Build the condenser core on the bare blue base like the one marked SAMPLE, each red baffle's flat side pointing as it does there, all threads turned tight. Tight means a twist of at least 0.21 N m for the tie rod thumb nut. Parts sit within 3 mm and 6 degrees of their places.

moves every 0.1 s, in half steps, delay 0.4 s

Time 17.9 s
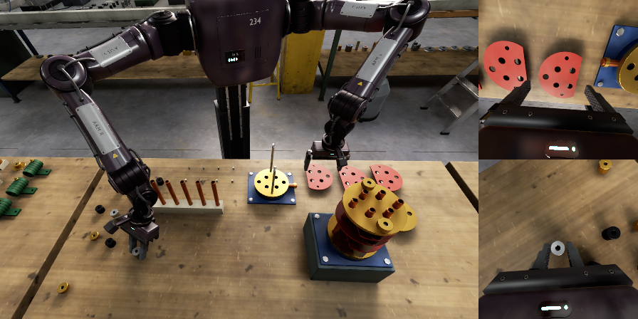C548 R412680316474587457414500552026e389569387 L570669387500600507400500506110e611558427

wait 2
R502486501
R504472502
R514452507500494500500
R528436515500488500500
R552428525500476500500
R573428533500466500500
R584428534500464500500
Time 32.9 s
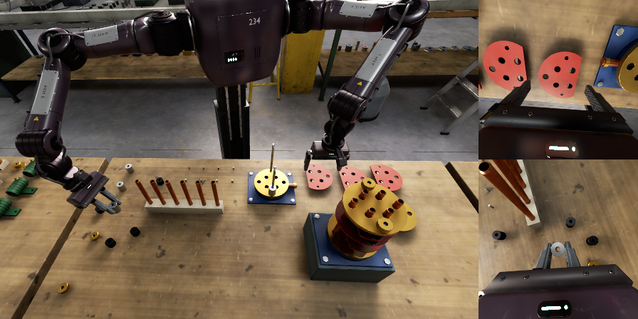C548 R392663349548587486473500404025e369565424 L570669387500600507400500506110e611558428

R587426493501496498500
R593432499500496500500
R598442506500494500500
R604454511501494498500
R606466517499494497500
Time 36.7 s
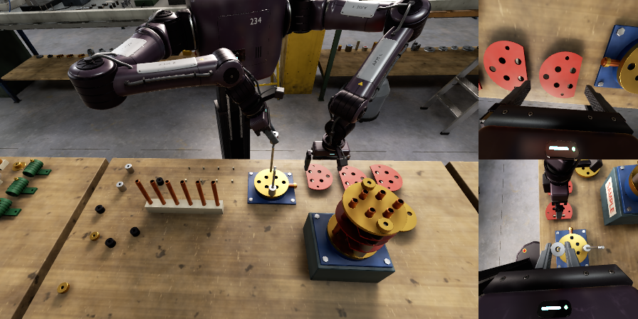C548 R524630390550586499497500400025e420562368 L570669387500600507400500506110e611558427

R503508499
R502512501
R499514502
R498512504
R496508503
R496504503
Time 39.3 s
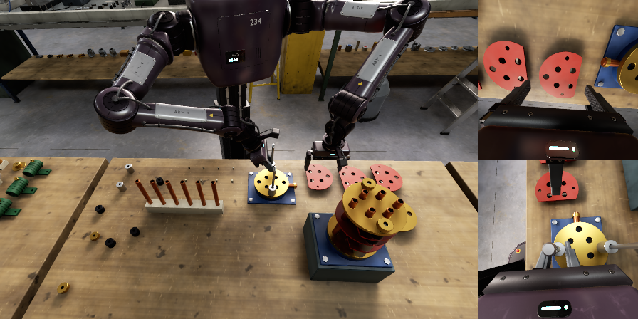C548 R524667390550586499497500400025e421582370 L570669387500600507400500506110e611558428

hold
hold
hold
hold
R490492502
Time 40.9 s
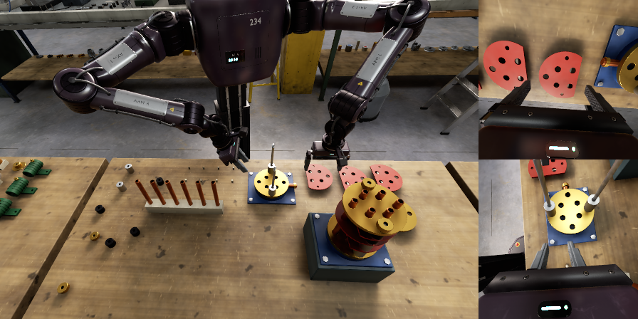C548 R496663388550586495489500401038e394575383 L570669387500600507400500506110e611558428

R392502496499512502500
R393502494499512502500
R391500493500512500500e484476604
R390500495502512501500
R393502494500512500500
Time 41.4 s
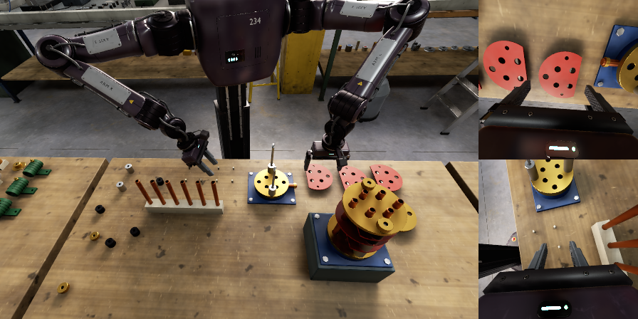C548 R466664387550586489479500402044e372567414 L570669387500600507400500506110e611558427

R393502494500512500500
R393500494499512502500e506480553
R392500496499512502500e508488545
R392500496500512500500e508492533
R392500496500512500500e506492523
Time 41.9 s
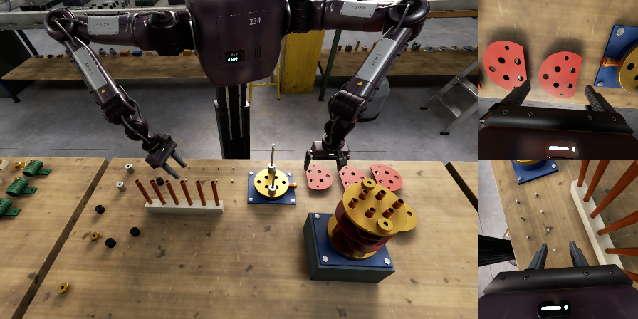C548 R436664384548586484468500405044e368558442 L570669387500600507400500506110e611558427

R393500494500512500500e503492511
R395502495502512501500e501498503
R397500494501512503500
R403500495499510502500
R420504497499508502500
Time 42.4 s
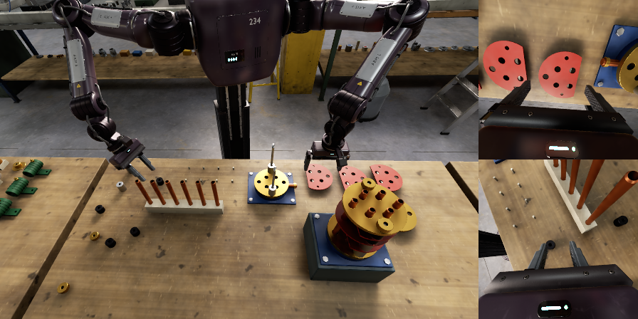C548 R406664383546586478457500410044e370554455 L570669387500600507400500506110e611558427

R445510498500506500500
R470514500500504500500
R490514502
R501510503
R504504502
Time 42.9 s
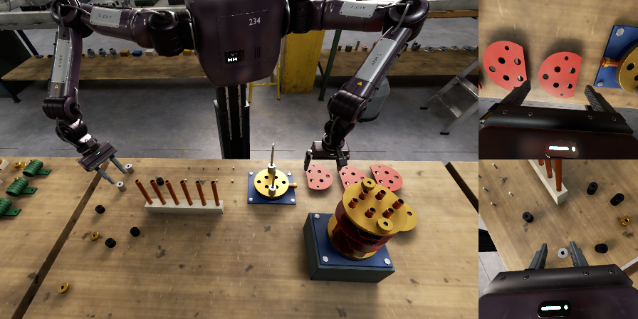C548 R380665381543587475449500414044e370553454 L570669387500600507400500506110e611558427

hold
R501500503
Re499508502
hold
hold
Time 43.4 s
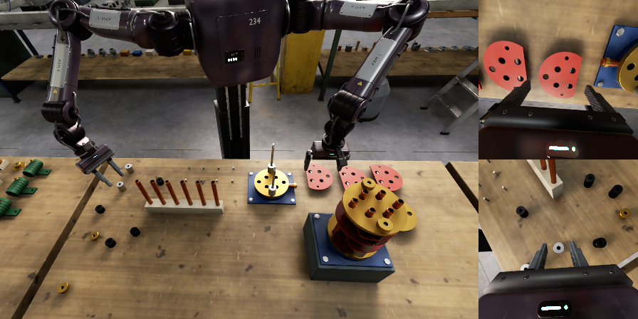C548 R378668381543587474448500415044e369554451 L570669387500600507400500506110e611558427

hold
hold
R504496502
hold
hold
hold
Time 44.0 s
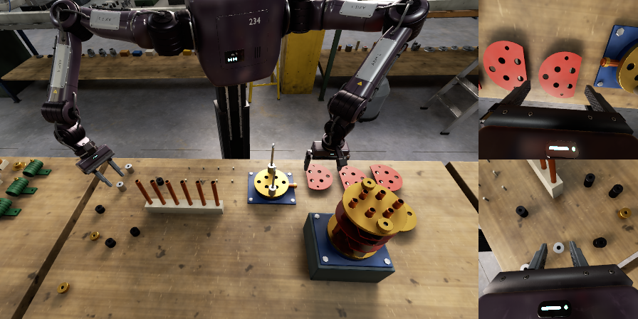C548 R378669381543587474448500415044e369555452 L570669387500600507400500506110e611558427

L501506503
L501516503e499520497
L501528503e503534499
R504498502 L504538502500502500500e497534494
L504540502
L501536503
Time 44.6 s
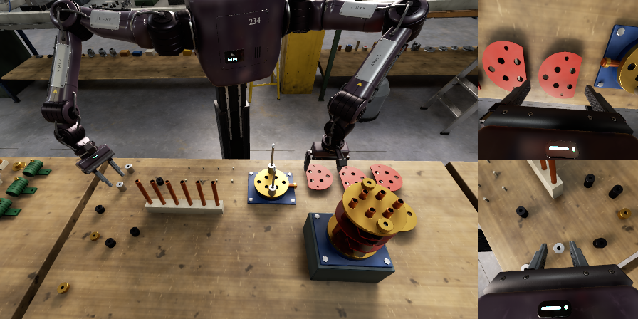C548 R378668381543587474448500415044e369555452 L570670387501600507400500506110e611558427

L501526503
L501518503
hold
hold
L501498503499500502480
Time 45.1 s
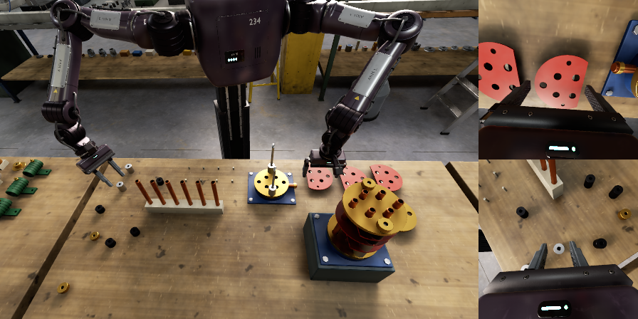C548 R378668380543587474448500415044e369555452 L570680387501600507400500506110e610566426

hold
hold
L501500503
hold
hold
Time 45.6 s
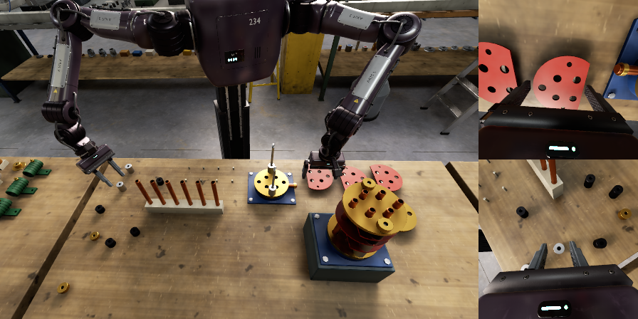C548 R378668380543587474448500415044e369555452 L570681387500600507400500506110e610567426

hold
hold
L501500503500500500490
hold
L504500502
hold
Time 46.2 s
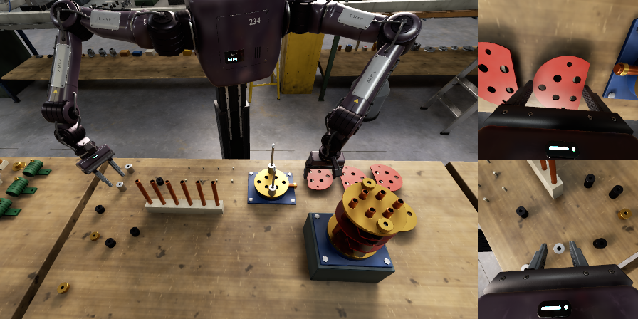C548 R378668380543587474448500415044e369555452 L570681387500600507400500506097e610567426

hold
L503500504
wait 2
L501490503
L501474503
L497448501
L493426501
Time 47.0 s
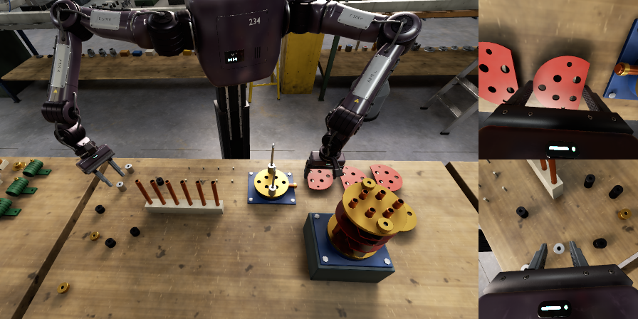C548 R378668380543587474448500415044e369555452 L570681387500600507400500506097e610567426

L486408497
L477396497
L475392496e492448498
L473392495e485436494
L471392496e479424496
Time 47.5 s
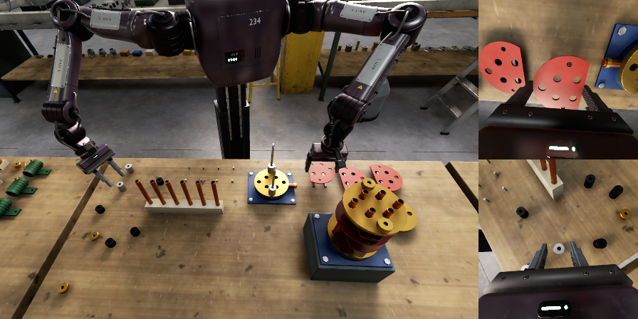C548 R378668380543587474448500415044e369555452 L569669387500600507400500506097e612562428

L466398496e472418497
L446416490e454422480
L422440484e439440461
L406468481501500498500e432468444
L397490478e429492436
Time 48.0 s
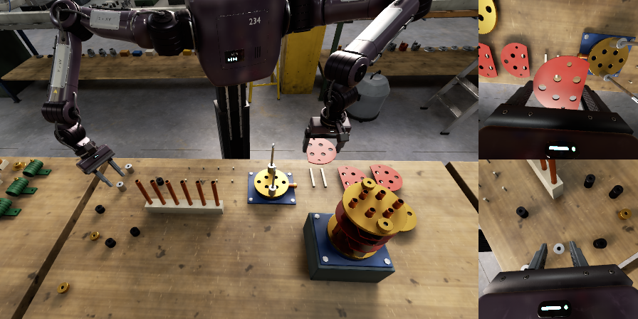C548 R378668380543587474448500415044e369555452 L561639385500600507400500506097e611546429

L400506480e430504439
L413512484e435510448
L441522492e452514462
L468528497
L489522499
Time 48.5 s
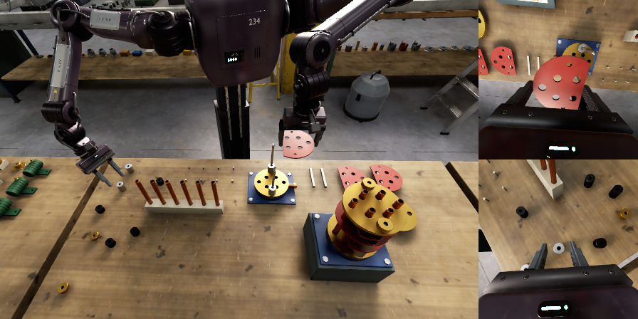C548 R378668380543587474448500415044e369555452 L537628380501600508400501506097e594533418

L499512502499498502500
L502504501
L501502503
L501502503
hold
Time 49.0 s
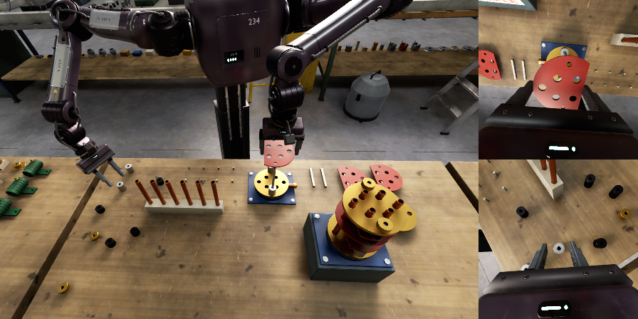C548 R378668381543587474448500415044e369555452 L526634377501600507400500506097e583536409

hold
L503498504
hold
hold
hold
hold
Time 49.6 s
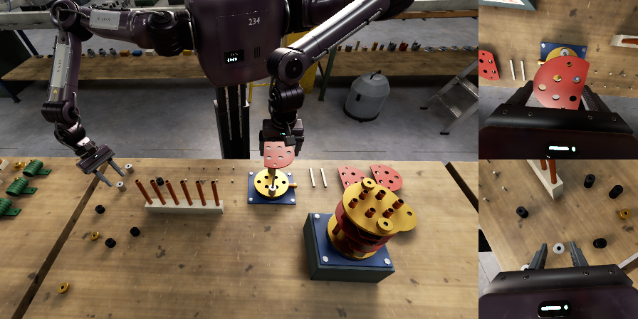C548 R378668380543587474448500415044e369555452 L526635377500600507400500506097e584537409

L501504503500502500500
L501508503
L501510503498502499500
L501510503
L501510503
L501508503
L503504504
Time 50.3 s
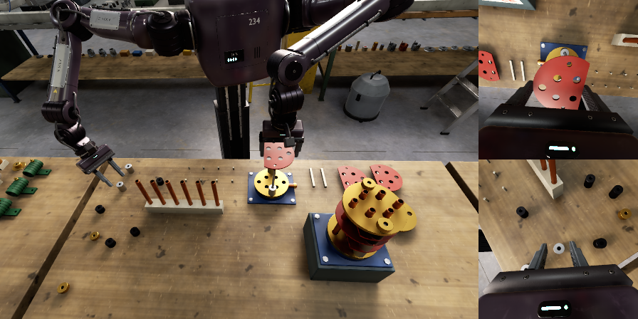C548 R378668380543587474448500415044e369555452 L526637377501600507400500507097e583537409

hold
hold
L501498503
L501500503
L501508503
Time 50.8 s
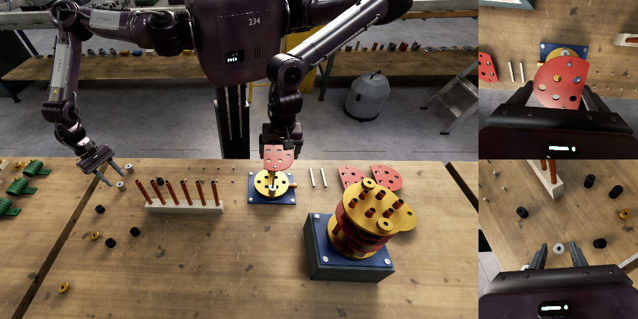C548 R378668380543587474448500415044e369555452 L526639377501600507400500507097e583539408

L501518503
L501532503
L501548503
L501556503
L501558503499500502500
L501558503
L503554504
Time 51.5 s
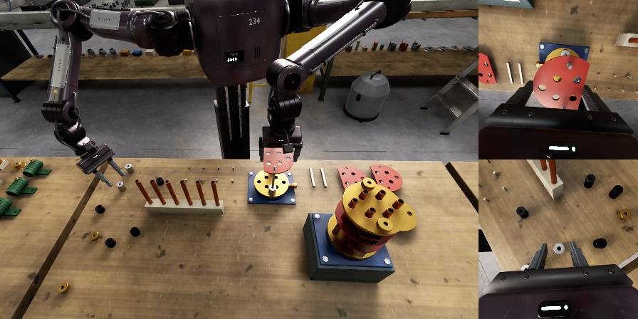C548 R378668381543587474448500415044e369555452 L526643377501600507400501507097e583541407

L503540504
L501528503
L501520503
L501514503500500500513
hold
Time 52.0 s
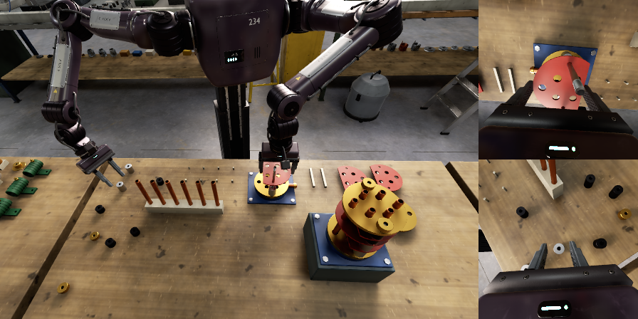C548 R378668380543587474448500415044e369555452 L526660377500600507400500507097e581551404

hold
hold
hold
hold
hold
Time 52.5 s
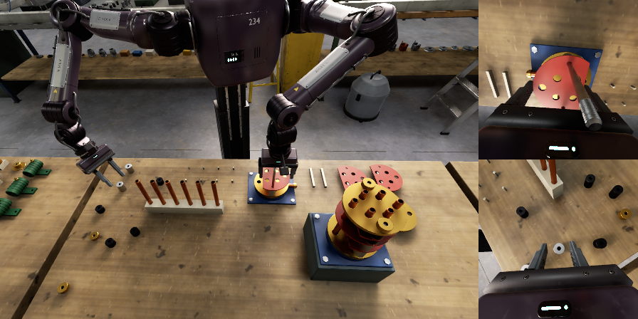C548 R378668380543587474448500415044e369555452 L526665377500600507400500507097e580555403

hold
hold
hold
L504498502e490496497
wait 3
R501498503 L501488503
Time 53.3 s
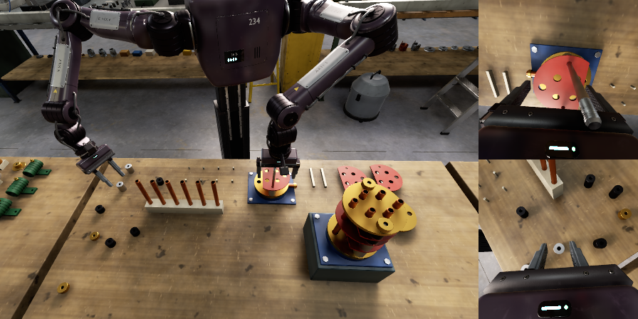C548 R378668380543587474448500415044e369555452 L526665377500600507400500507110e580555403

L501474503
L501454503
L501436503
L501424503
L503420504
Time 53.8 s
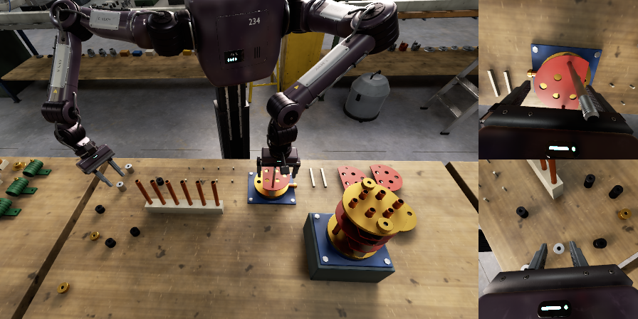C548 R378668380543587474448500415044e369555452 L526663377500600507400500507110e580553403

L504420505
L510426503e506456519
L529442504
L555460506
L583476509
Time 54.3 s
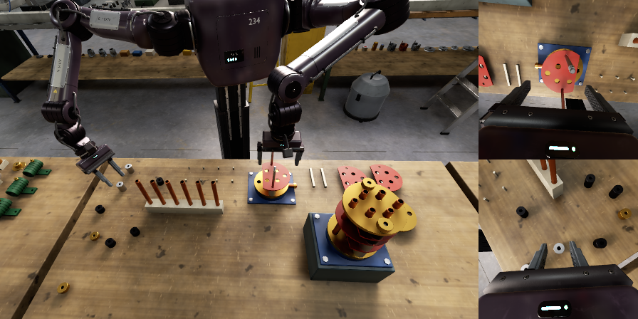C548 R378668381543587474448500415044e369555452 L526645377500600506400500507110e583543406

L603490511500498500500
L610498510
L609506512e550500551
L605518510e543504547
L601530510500498500500
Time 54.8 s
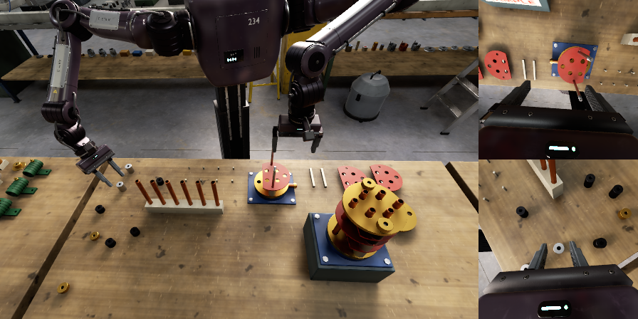C548 R378668380543587474448500415044e369555452 L540633378500600506400500507110e592535415

L598544510
L594558510501498498500
L588566509e530546520
L584570508e532562521
L583572509500498500500e526556520
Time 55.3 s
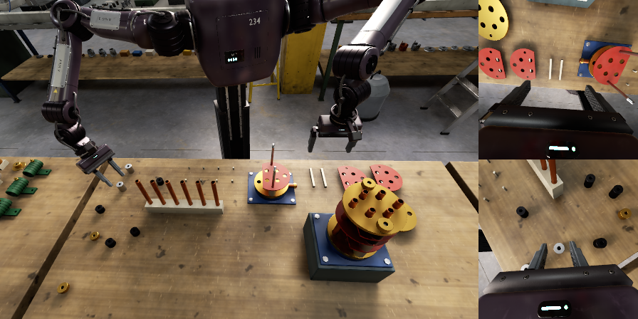C548 R378668381543587474448500415044e369555452 L569638380500600507400499505110e607537430

L579570507e519550516
L569562506e514550512
L553554507
L529540504
L510524503e501518498
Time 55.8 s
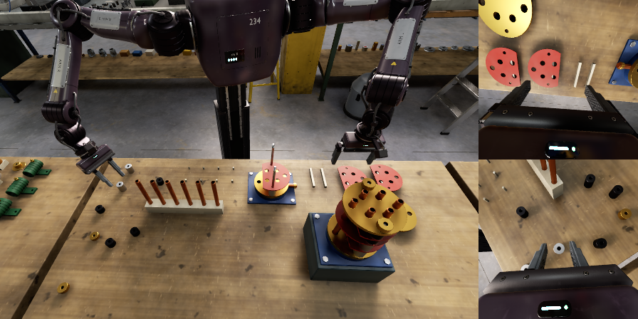C548 R378668380543587474448500415044e369555452 L593657382500600508400500504110e616550437

L499510502e502516501
L501506503e502512501
Le502508501
hold
hold
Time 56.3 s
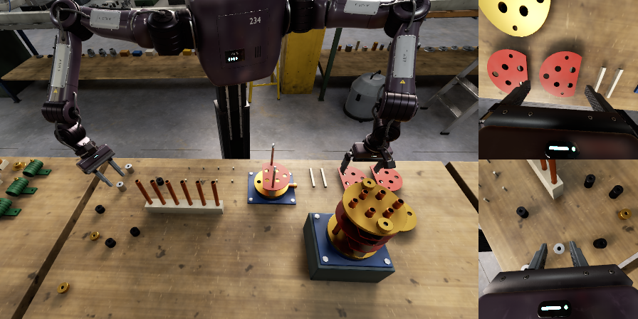C548 R378668380543587474448500415044e369555452 L602668383500600507400500504110e618559439

hold
R502508501
R502518501
R502526501
R502530501
